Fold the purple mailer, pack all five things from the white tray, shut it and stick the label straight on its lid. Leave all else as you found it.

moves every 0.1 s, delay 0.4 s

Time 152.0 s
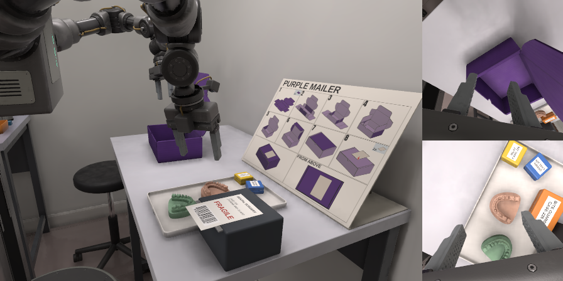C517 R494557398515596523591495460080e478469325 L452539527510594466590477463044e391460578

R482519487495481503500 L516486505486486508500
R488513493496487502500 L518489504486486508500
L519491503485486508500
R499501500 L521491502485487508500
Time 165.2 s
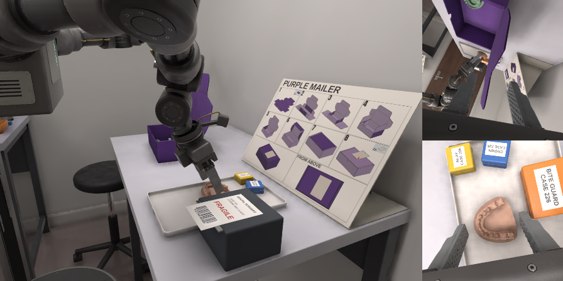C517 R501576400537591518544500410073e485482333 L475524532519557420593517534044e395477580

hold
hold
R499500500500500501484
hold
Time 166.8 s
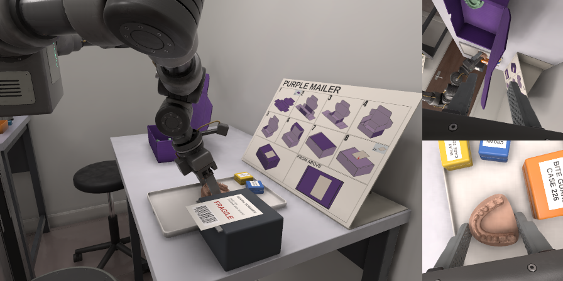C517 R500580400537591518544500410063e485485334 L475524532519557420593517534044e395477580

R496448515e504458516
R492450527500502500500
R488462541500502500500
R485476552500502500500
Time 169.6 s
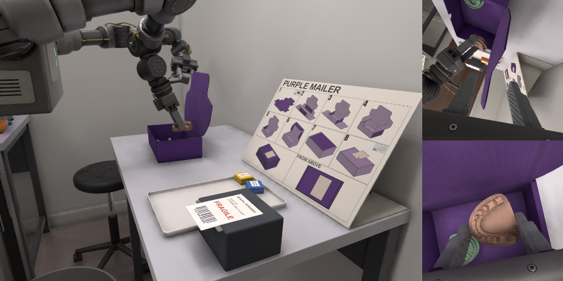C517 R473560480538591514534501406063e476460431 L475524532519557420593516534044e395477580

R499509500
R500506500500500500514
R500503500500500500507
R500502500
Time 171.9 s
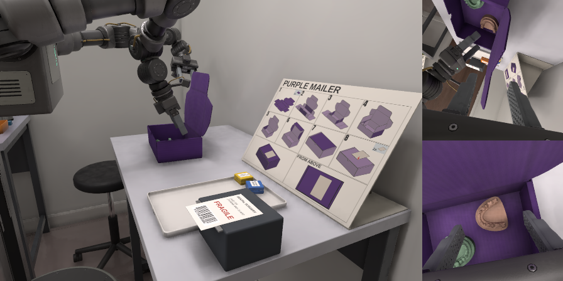C517 R473559476538591515534501406090e478460428 L475524532519557420593517534044e395477580

R514503452501519504500
R517503453501520504500
R519503453501520504500
R520502454501520504500
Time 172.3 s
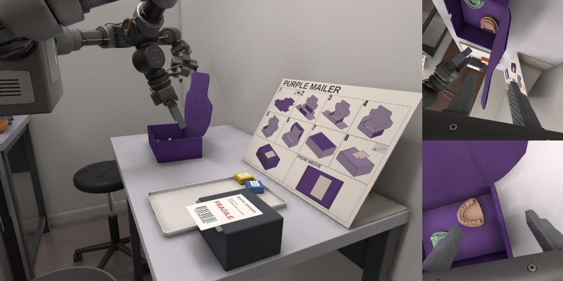C517 R475551461538592513529502404091e481452417 L475524532519557420593517534044e395477580

R522502454501521504500
R524502456501521504500e507501453
R525501458501521504500
R525501459501520504500
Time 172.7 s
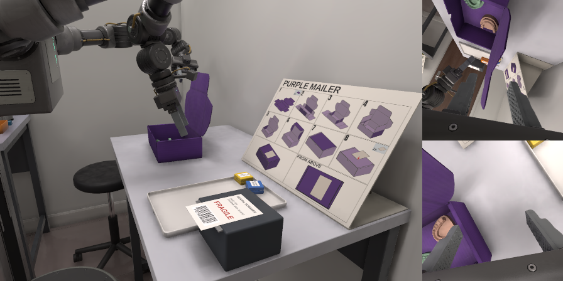C517 R481552443535593505503505400091e487452402 L475524532519557420593517534044e395477580

R525501460501520504500
R526502460501520504500
R526501462502520504500
R525502463502520504500e495504462
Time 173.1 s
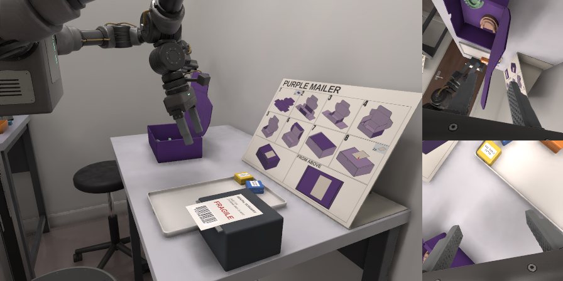C517 R490553426531595498476506403091e490453383 L475524532519557420593517534044e395477580

R524503464501520504500e495505467
R524505466501520503500
R523507468501520503500
R522510469501521504500
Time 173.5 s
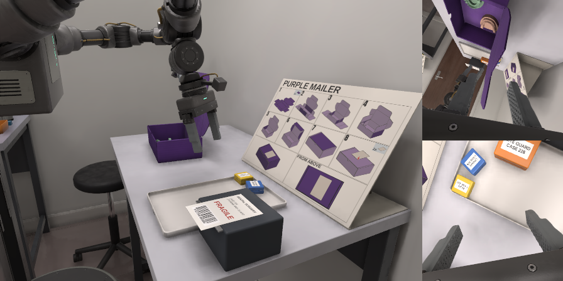C517 R499554411524597493451505413091e490455365 L475524532519557420593517534044e395477580

R520513470501521504500
R517516474501520504500
R514519478501519503500
R511523485501515502500
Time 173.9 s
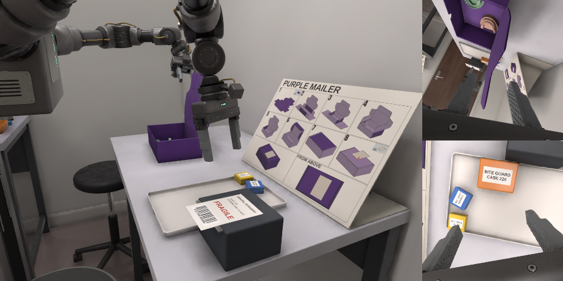C517 R508555398517598489429504429091e488458353 L475524532519557420593516534044e395477580

R507524490501509501500e503513499
R503517495
R501507498500501500500
hold
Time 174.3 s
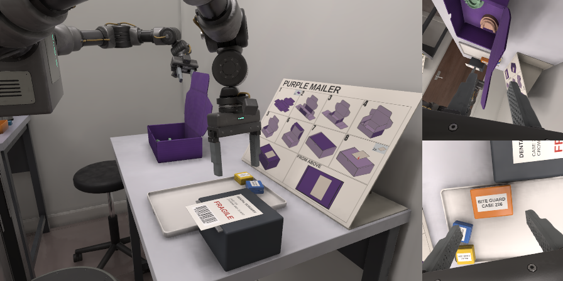C517 R515561388508599487413500451091e488464348 L475524532519557420593516534044e395477580

hold
hold
hold
R498511502500500500494e502511500
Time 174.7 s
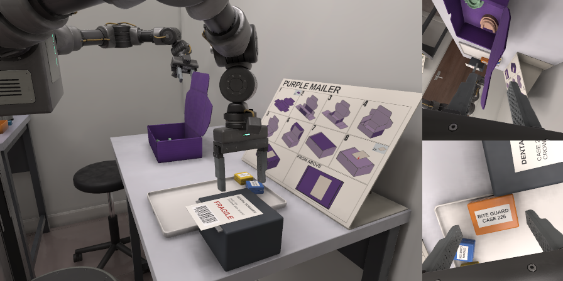C517 R517568385505599487409500458091e489468347 L475524532519557420593517534044e395477580

R497521503e504522501
R497527502
R499523501
R500518500
R499512500e501513499
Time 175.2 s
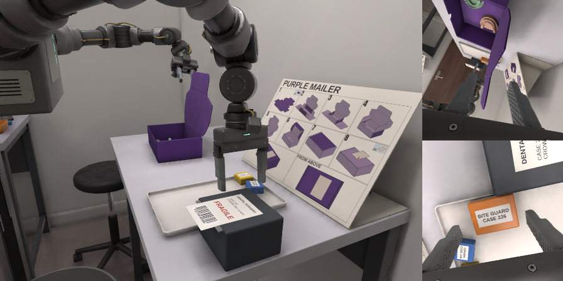C517 R517569385506599487409500458091e489469348 L475524532519557420593517534044e395477580

R500508500e500511497
R500505500e500510497
hold
hold
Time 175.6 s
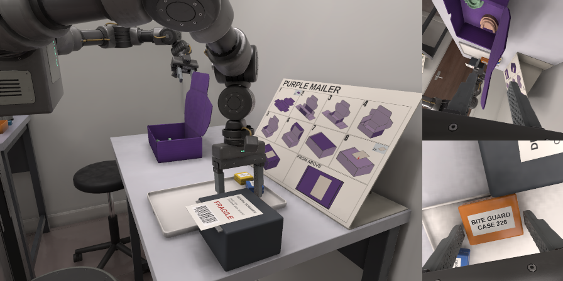C517 R516578386505599487409499458085e491476349 L475524532519557420593517534044e395477580

R500500500
R500500500500500499484
hold
hold
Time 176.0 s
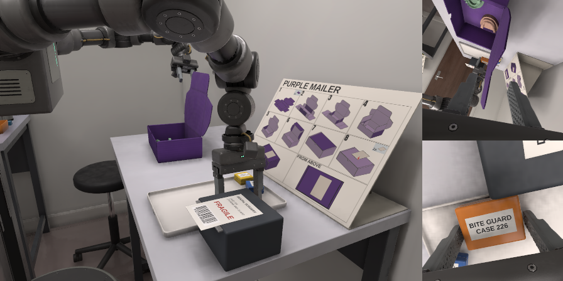C517 R516580386505599487409500458085e491480348 L475524532519557420593517534044e395477580

hold
hold
hold
hold
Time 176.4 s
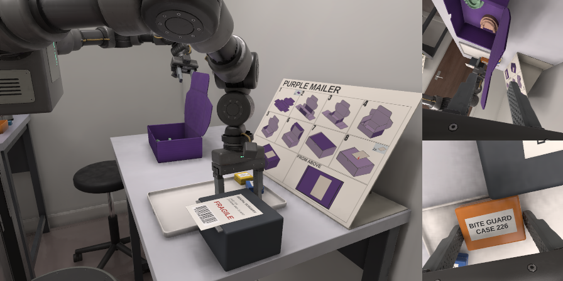C517 R516580386506599487409500458078e491480348 L475524532519557420593517534044e395477580

R499500500500500500490
R499498500
R500489500
R500478501
R498466503500497500500
R494459506500494501500
R489457513500487501500e496471502
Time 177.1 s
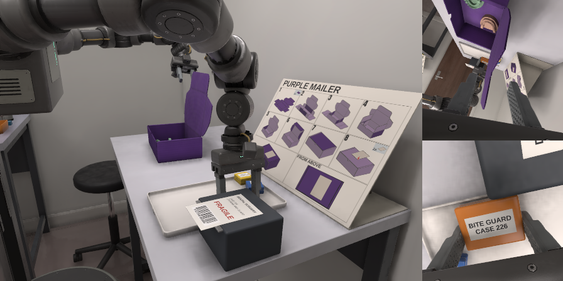C517 R516580386506599487409500458075e491480348 L475524532519557420593517534044e395477580

R484460521500482500500e496465509
R478469529499479500500e499468517
R474476535500479500500e501476522
R471484539500479501500
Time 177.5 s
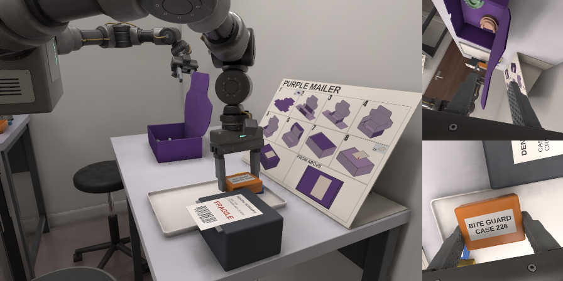C517 R515567387507599488411500454075e490474346 L475524532519557420593517534044e395477580

R470490540500479501500
R470495541500478500500
R470498542500478500500
R470500542500478500500e504493541
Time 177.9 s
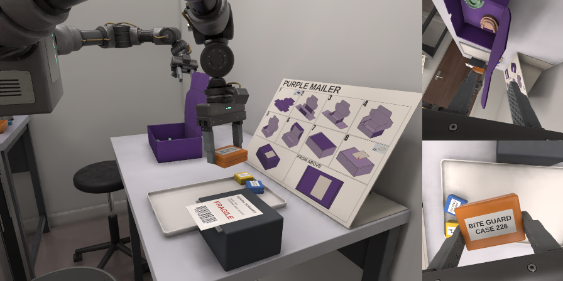C517 R507556399510599490427501432075e489462351 L475524532519557420593516534044e395477580

R470500542500478501500
R471501541500479501500
R471501542501479501500
R473502542501479500500
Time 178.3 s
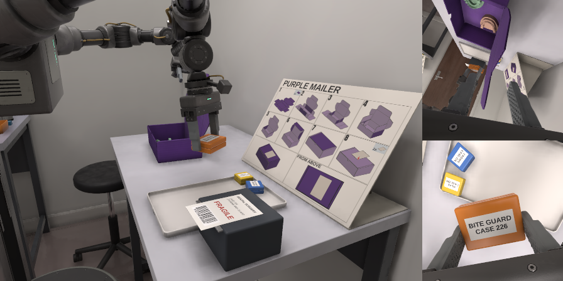C517 R495554414513599493450500414075e491459363 L475524532519557420593517534044e395477580

R474502541500479500500
R474503541500478500500e494499545
R474503540500478500500
R475503540501478500500
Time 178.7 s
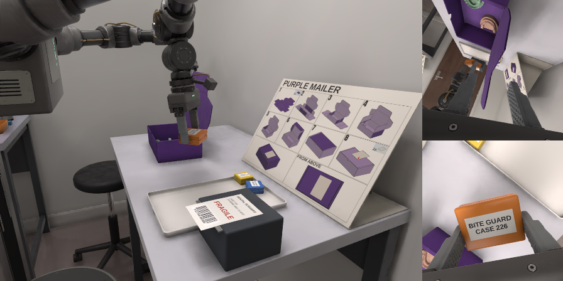C517 R484554430513599497476500403075e492457380 L475524532519557420593517534044e395477580

R477503539501479500500
R478504537500479500500
R479504536500480500500
R479504535500486500500
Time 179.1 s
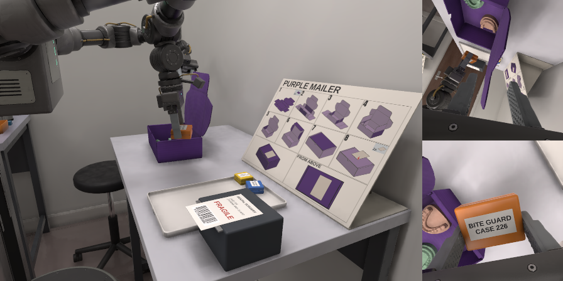C517 R475555446514599500505500400075e490457397 L475524532519557420593517534044e395477580

R480503534501493500500e486502533
R481503533e484502533
R483503529e485502529
R489502519
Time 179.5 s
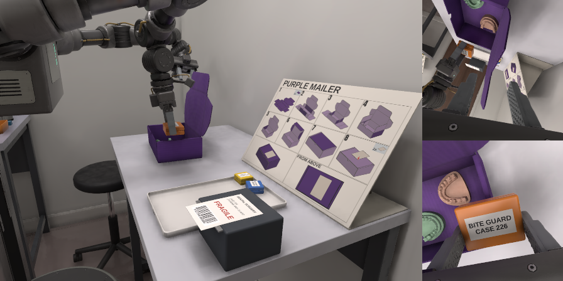C517 R467557460513599504531499405075e486459411 L475524532519557420593517534044e395477580

hold
hold
hold
hold
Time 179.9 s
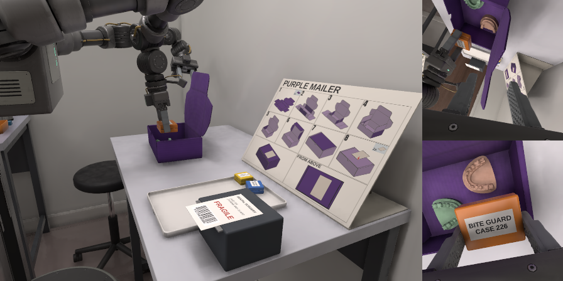C517 R459558472513599505535500406075e481460423 L475524532519557420593517534044e395477580

hold
R499518500
R499537500
R499550500
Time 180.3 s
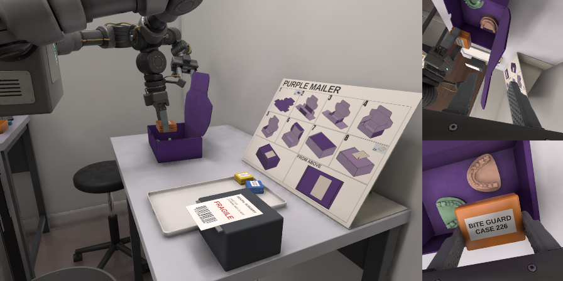C517 R459558473513599505534500406075e480461425 L475524532519557420593517534044e395477580

R501548500
R500536499
R500522499
R499510500
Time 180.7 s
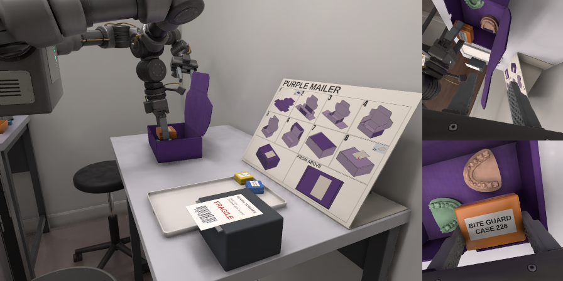C517 R459567473513599505535500406075e480466427 L475524532519557420593516534044e395477580

R499506500500500500514
R500503500500500500506
hold
hold
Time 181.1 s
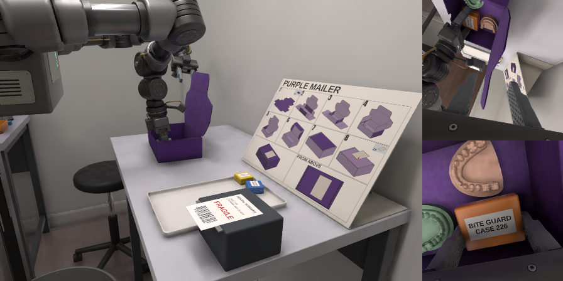C517 R459579473513599505534500406075e481478429 L475524532519557420593517534044e395477580

hold
hold
hold
hold
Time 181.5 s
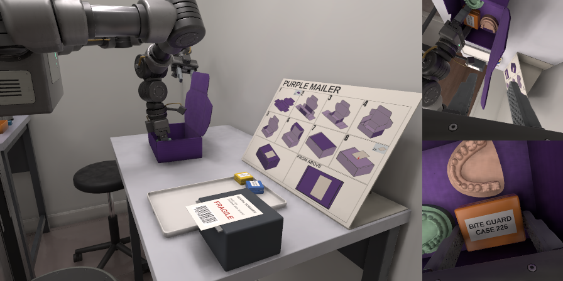C517 R459581473513599505534500406081e481479429 L475524532519557420593517534044e395477580

R500498500
R500486500
R500473500500500500475e499476497
R501463499e498468495
R501461498
R505460495
R509461491
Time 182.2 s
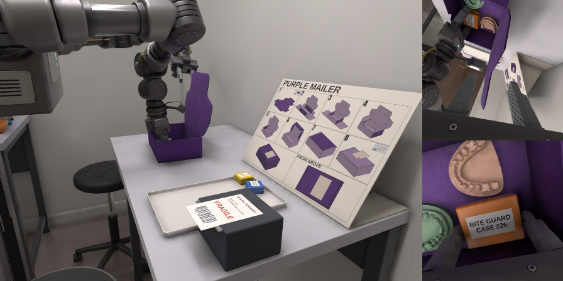C517 R459578473513599505534500406081e481478429 L475524532519557420593517534044e395477580

R515465486
R519470480500501500500
R524478476499507499500
R528486472498514497500
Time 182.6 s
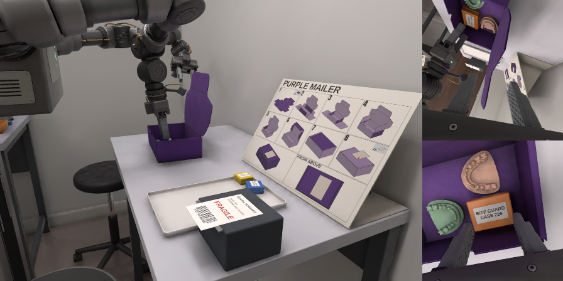C517 R460563472513599505534500406056e481466426 L475524532519557420593517534044e395477580

R530495470498520496500e506492479
R531500469498521496500e503489481
R532502470498522496500e501487484
R532502471498521496500e502491484
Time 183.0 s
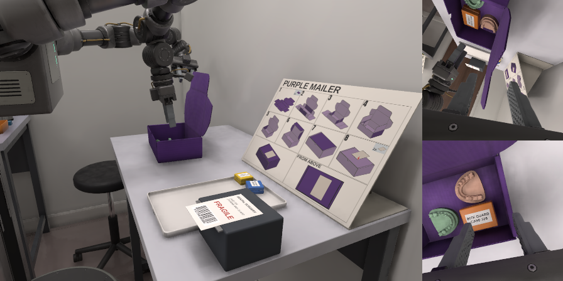C517 R468552464514599504529500404056e484457415 L475524532519557420593517534044e395477580

R532502471498522496500e505497483
R532502471498521496500
R533502472498521495500
R533502472498521495500
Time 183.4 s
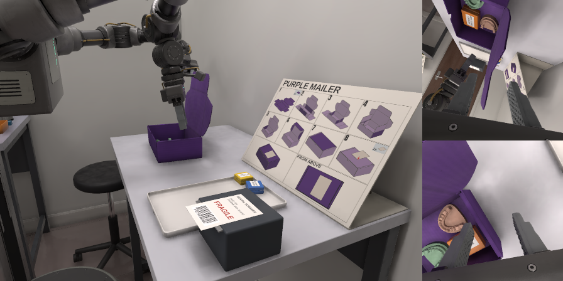C517 R480552453520598497502496400056e485453408 L475524532519557420593517534044e395477580

R532502474498522495500
R532501475498522496500
R531501476498522496500
R531501476498521495500
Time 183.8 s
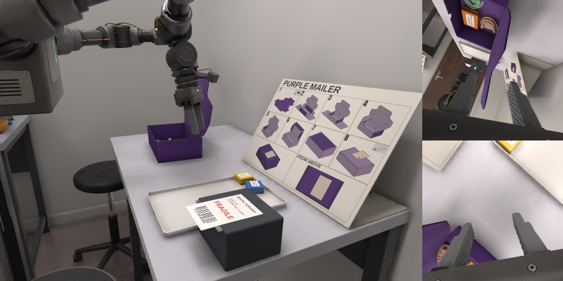C517 R492553442523597489474495404056e487453401 L475524532519557420593517534044e395477580

R530503477498521495500e501502497
R529504479498521495500e499499503
R528506480498522495500e499500505
R525509482499521495500e502508505
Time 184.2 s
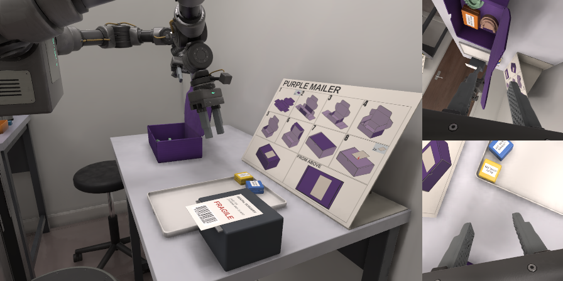C517 R504553432523595479447494415056e489455396 L475524532519557420593517534044e395477580

R522513483499521496500
R519517486498520496500
R514520490498516497500
R509521494499510497500
